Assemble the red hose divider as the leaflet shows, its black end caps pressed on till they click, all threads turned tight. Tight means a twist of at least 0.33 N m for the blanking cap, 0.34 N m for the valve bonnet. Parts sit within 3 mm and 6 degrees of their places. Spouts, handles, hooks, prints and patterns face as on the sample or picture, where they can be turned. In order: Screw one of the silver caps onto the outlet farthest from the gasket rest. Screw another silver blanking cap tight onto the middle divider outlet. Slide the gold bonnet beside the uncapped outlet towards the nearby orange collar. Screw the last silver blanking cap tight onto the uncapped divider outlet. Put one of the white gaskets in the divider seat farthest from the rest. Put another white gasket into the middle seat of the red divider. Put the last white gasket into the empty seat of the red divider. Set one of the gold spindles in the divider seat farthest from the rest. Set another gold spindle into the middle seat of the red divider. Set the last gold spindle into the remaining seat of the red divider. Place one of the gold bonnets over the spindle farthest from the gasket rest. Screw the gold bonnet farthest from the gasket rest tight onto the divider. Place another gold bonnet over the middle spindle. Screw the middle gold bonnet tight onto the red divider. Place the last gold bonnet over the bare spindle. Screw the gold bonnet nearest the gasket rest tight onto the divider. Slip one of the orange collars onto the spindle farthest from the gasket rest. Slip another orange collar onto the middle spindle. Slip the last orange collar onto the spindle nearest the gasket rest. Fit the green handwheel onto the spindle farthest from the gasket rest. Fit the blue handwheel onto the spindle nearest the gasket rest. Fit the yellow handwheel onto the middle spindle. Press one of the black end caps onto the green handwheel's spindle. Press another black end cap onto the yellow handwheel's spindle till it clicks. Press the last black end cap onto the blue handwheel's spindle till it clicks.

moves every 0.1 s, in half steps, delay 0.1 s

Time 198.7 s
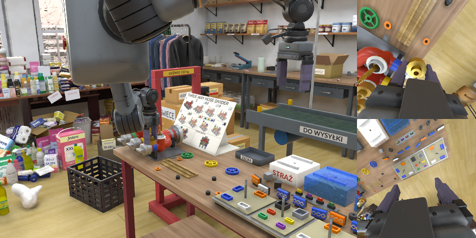C515 R582543492500600500534500406094e558457424 L465621613501600500455501411049e456574530

L531426590501438502500
L533448589501450502500
L527470578500466500500
L518496549502484499500
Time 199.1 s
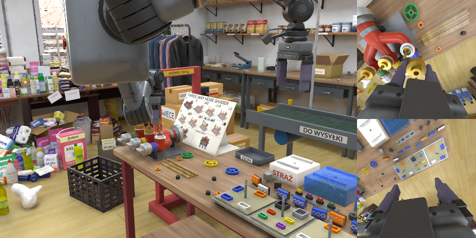C515 R581543492500600500534500406094e558457423 L471604631499600500498500400049e460570548

L508516521502496499500
hold
L500504500
hold
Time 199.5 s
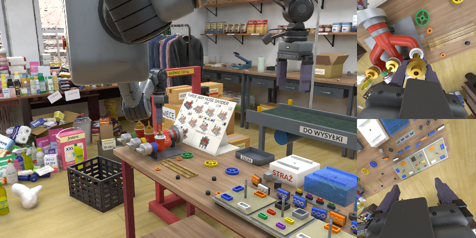C515 R581543492500600500534500406094e558457423 L473606638500600500505500400049e458569554

hold
L498510501
L498522501
L497532499
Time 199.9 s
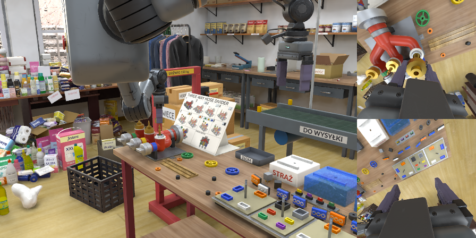C515 R582543492500600500534500406094e558457423 L473607638500600500505500400049e458569554

L500538500
L500542500
L500542500
L500538500
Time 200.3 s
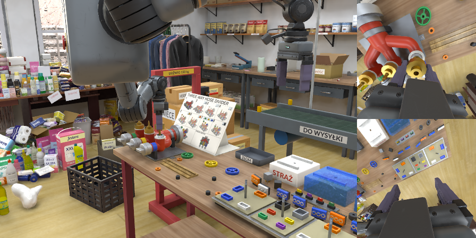C515 R581543492500600500534500406094e558457423 L473615638500600500505500400049e453570553

L500532500
L501524502
L500518500
hold
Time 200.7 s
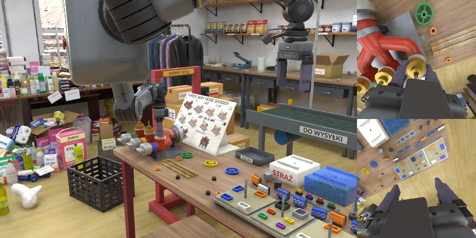C515 R581543492500600500534500406094e558457423 L473623638500600500505500400049e450571554

L500506500
hold
hold
L500506500500532500500
L500506500500568500500
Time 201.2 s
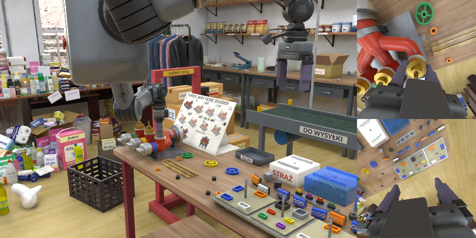C515 R581543492500600500534500406094e558457423 L473623638500600500505500400049e449571554

L500506500500590500500
L500506500500602500500
L500506500500608500500
L500506500500610500500
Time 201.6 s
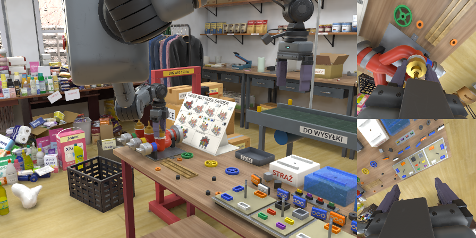C515 R581543492500600500534500406094e558457423 L473623638500600500445500417049e451570557

L500506500500608500500
L500504500500608500500e498498510
L500504500500610500500e496502500
L500504500500606500500e494502501
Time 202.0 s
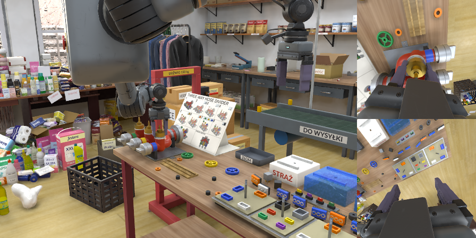C515 R581543492500600500534500406094e558457423 L473623638500600500401500484049e452568560

L500504500500588500500
L500506500500566500511e496502500
L500506500500542500500
L500506500500522500500
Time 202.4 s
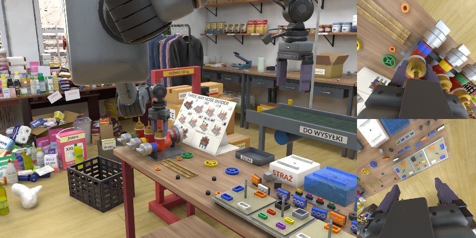C515 R581543492500600500534500406094e558457423 L473623638500600500412500548049e452568561

L500506500500510500500
hold
L498500501
hold
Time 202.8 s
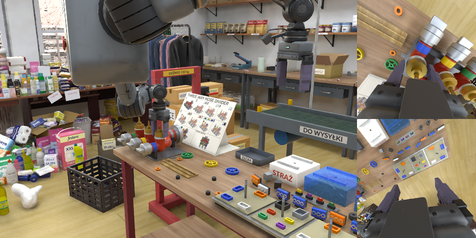C515 R581543492500600500534500406094e558458423 L473624638500600500418500557060e452568561

hold
hold
L500500500500472500500
L500500500500442500500
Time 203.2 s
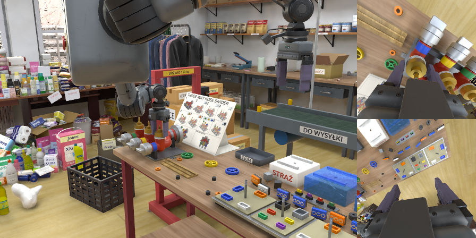C515 R581543492500600500534500406094e558457423 L473624638500600500416500555060e452568561

L499500498500418500500
L500498500500400500500
L500500500500394500500
L500500500500394500500
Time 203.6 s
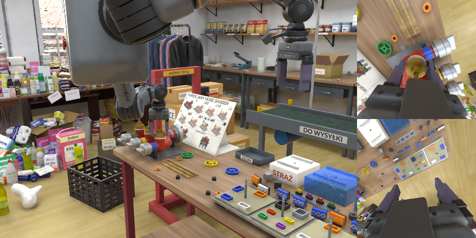C515 R581543492500600500534500406094e558457423 L473624638500600500400500490060e451569557

L500500500500392500500
L500500500500392500500
L500500500500392500500
L500500500500394500500
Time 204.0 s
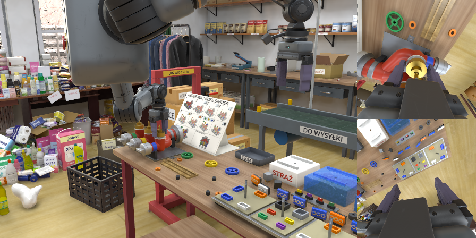C515 R581543492500600500534500406094e558457423 L473624638501600500441500419060e449571553

L500500500500394500500
L500500500500392500500
L500500500500392500500
L500500500498392501500
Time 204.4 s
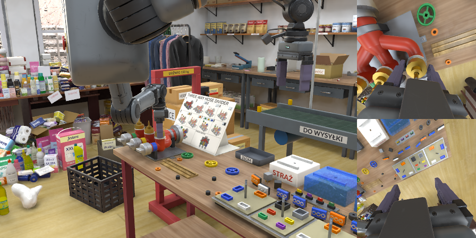C515 R581543492500600500534500406094e558457423 L473624638501600500520500402060e448572551

L500500500498394501500
L500500500500394500500
L500500500500392500500
L500500500500392500500
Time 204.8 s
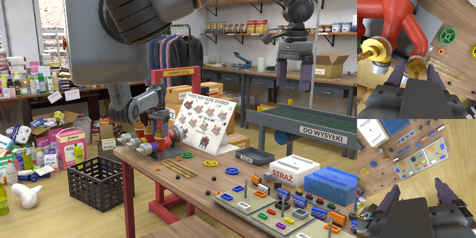C515 R581543492500600500534500406094e558457423 L473624638501600500586499449060e446572551

L501498502500394500500
L500500500498394501500
L500500500498392501500
L501500502500392500500
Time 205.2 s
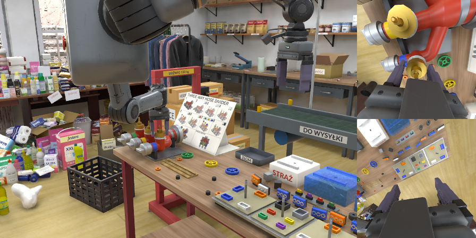C515 R581543492500600500534500406094e558457423 L473624638500600500595500530060e446571554

L500500500500394500500
L500500500500394500500
L498500501500392500500e507486528
L500500500498392501500
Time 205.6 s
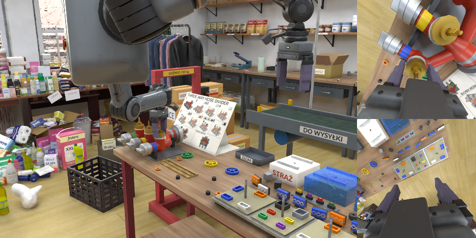C515 R581543492500600500534500406094e558457423 L473624638500600500542499591060e446570558

L500498500498392501500e504492518
L500500500500392500500e499498503
L499502498500394500500e500500500
L500500500500394500500e500500500
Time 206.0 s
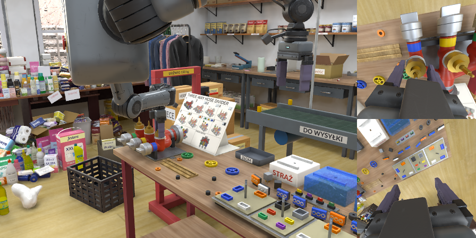C515 R581543492500600500534500406094e558457423 L473624638500600500461500592060e448568562

L500500500500392500500e499500498
L500500500500394500500e500500500
L500500500500406500500e499500498
L500500500500424500460
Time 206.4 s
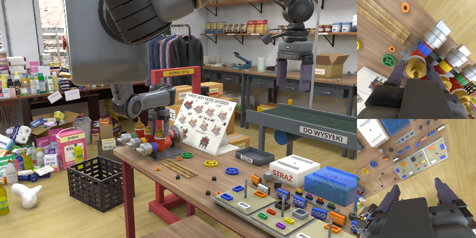C515 R581543492500600500534500406094e558457423 L473623638500600500406500535060e448568562

L500500500500452500460
L501500502500478500460e498500501
L500500500
hold
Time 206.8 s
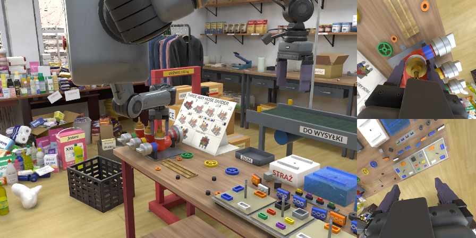C515 R581543492500600500534500406094e558457423 L473624638500600500400500504053e448568562

L500500500500500500460
L500500500500500500490
L500500500500500500490
L500500500500500500490
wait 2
L500500500500534500500
L500500500500568500500
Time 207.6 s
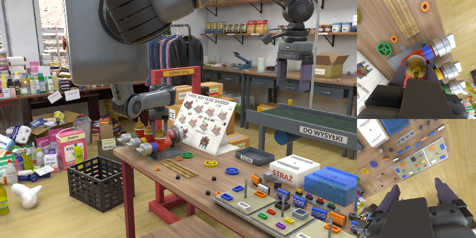C515 R581543492500600500534500406094e558457423 L473624638500600500400500508049e448568562

L500500500500590500500
L500500500500602500500
L498500501500606500500
L498500501500606500500
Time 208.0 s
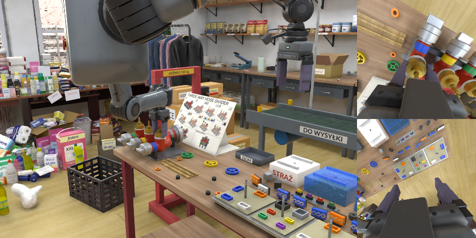C515 R581543492500600500534500406094e558457423 L473624638500600500430500571049e447570558

L498498501500608500500
L498498501500608500500
L498498501500606500500
L498498501500606500500
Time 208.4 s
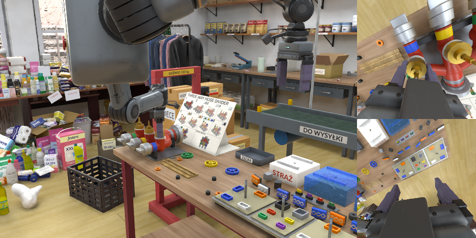C515 R582543492500600500534500406094e558458423 L474624638500600500506500600049e446571554

L498498501500606500500
L499498503500608500500
L499498503500608500500
L499498503500606500500
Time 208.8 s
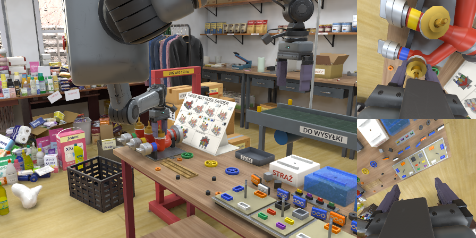C515 R581543492500600500534500406094e558457423 L473624638500600500578500563049e446572552

L499498503500606500500
L499498503500606500500
L499498503500606500500
L499498503500608500500
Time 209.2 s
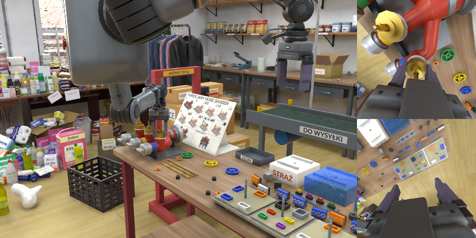C515 R581543492500600500534500406094e558457423 L473624638500600500599500486049e447572551

L499498503500606500500
L501498502500606500500
L501498502500608500500e513492518
L501496502500608500500
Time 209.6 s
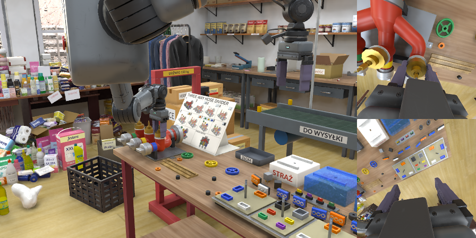C515 R581543492500600500534500406094e558457423 L473624638500600500556500417049e449571553

L501496502500606500500
L501496502499606498500
L501496502500608500500
L503496501500606500500
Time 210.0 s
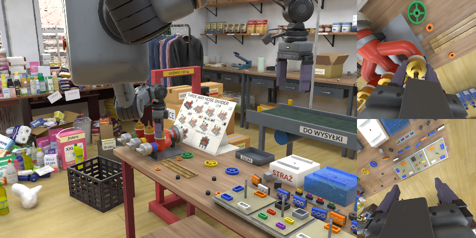C515 R581543492500600500534500406094e558458423 L473624638500600500477500403049e451570557

L503496501500606500500e507492514
L502496499500608500500e505496506
L500496500500608500500e504498500
L500496500500606500500e505500497
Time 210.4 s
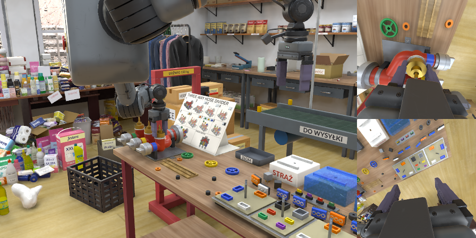C515 R581543492500600500534500406094e558457423 L473624638500600500412500452049e451568561

L500496500500606500500e505500497
L500496500500604500500e505500497
L500496500500590500500e505498497
L500496500500570500511
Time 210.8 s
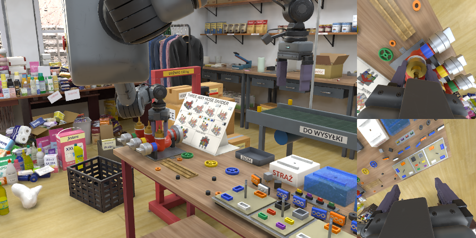C515 R581543492500600500534500406094e558457423 L473624638500600500404500529049e451568561

L500496500500546500500
L500496500500524500500e505500496
L500496500500510500500
hold
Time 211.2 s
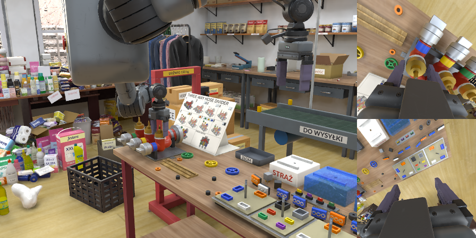C515 R581543492500600500534500406094e558457423 L473623638500600500418500557060e452568561

hold
hold
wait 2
L499500498500472500500
L499502498500442500500
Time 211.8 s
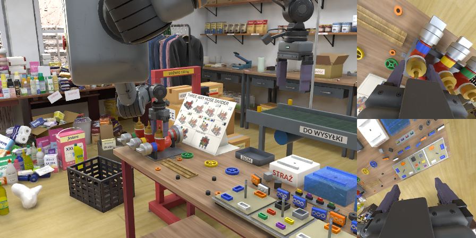C515 R581543492500600500534500406094e558457423 L473623638500600500418500557060e452568561

L500502500500418500500
L501500502500400500500
L500502500500392500500
L499502498500392500500
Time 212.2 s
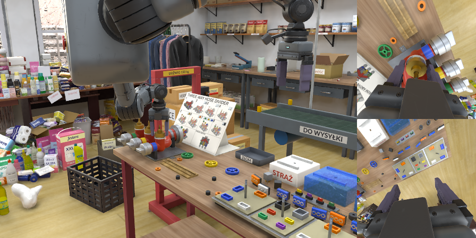C515 R581543492500600500534500406094e558457423 L473624638500600500400500501060e451569557

L500500500500394500500
L500500500500394500500
L500500500500392500500
L500500500500392500500
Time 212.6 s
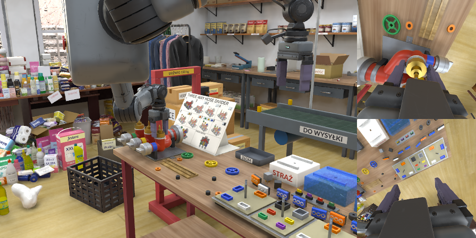C515 R581543492500600500534500406094e558457424 L473624638500600500432500426060e449571553

L500500500500392500500
L500500500500392500500
L500500500500394500500
L500500500500394500500
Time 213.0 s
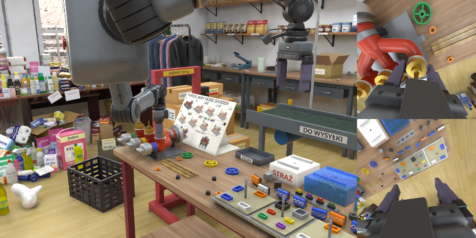C515 R581543492500600500534500406094e558457424 L473624638501600500510500401060e448572551

L500500500498394501500
L500500500498392501500
L500500500500392500500
L498500501500392500500
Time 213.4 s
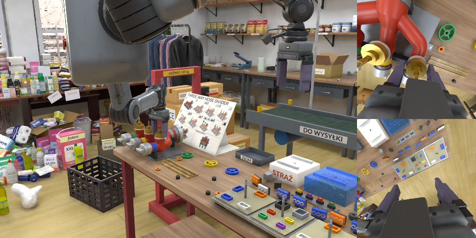C515 R581543492500600500534500406094e558457423 L473624638500600500580500441060e446572552

L498500501500394500500
L501500502500394500500
L502500499498392501500
L500498500498392501500
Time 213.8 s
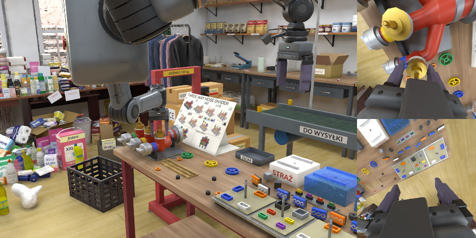C515 R581543492500600500534500406094e558457423 L473624638501600500598499520060e446571554

L500500500500392500500
L500500500500392500500
L500500500500394500500
L501500502500394500500
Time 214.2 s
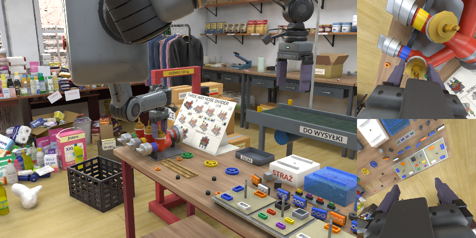C515 R581543492500600500534500406094e558457423 L473624638500600500551500586060e447570558

L500500500500392500500
L500500500498392501500e502494513
L500500500498394501500e499498503
L499500498500392500500e498500501
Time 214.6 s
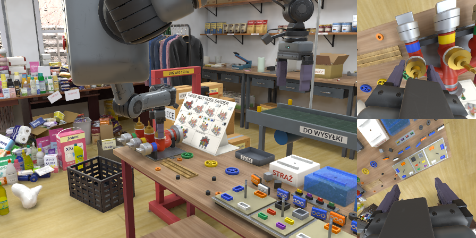C515 R582543492500600500534500406094e558457423 L473624638500600500470500595060e448568562

L500500500500392500500e499502498
L501500502500394500500e499500498
L500500500500406500500e500500500
L500500500500424500460
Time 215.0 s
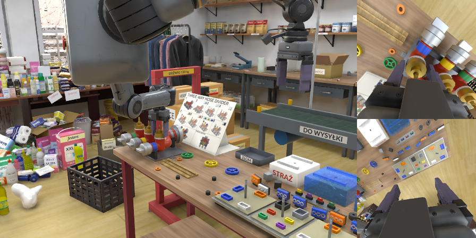C515 R581543492500600500534500406094e558457423 L473624638500600500410500543060e448568562

L500500500500452500460e501498502
L500498500500478500460
L499500498
L498500501500498500460
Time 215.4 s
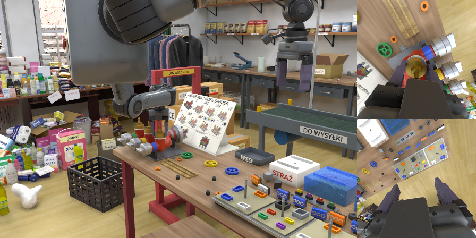C515 R582543492500600500534500406094e558457423 L473624638500600500400500504049e448568562

L500500500500500500490
L500500500500500500490
L500500500500500500490
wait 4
L498500501500534500500
L498500501500570500500
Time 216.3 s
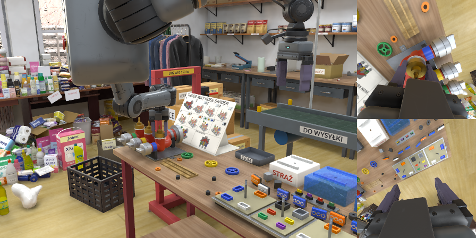C515 R581543492500600500534500406094e558457423 L473624638500600500400500503049e448568562

L498500501500590500500
L498500501500602500500
L498500501500608500500
L498500501500608500500
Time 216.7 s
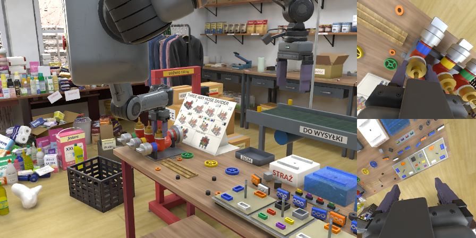C515 R581543492500600500534500406094e558457423 L473624638500600500422500563049e447569558

L498500501500608500500
L498498501500608500500
L498498501500608500500
L498498501500610500500
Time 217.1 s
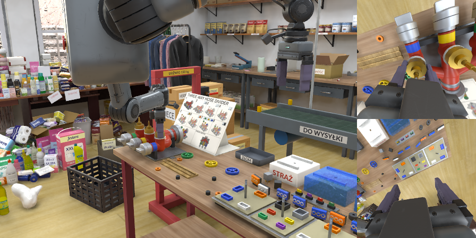C515 R582543492500600500534500406094e558457423 L473624638500600500494500600049e446571554

L498498501500608500500
L499498503500608500500
L499498503500608500500
L499498503500608500500
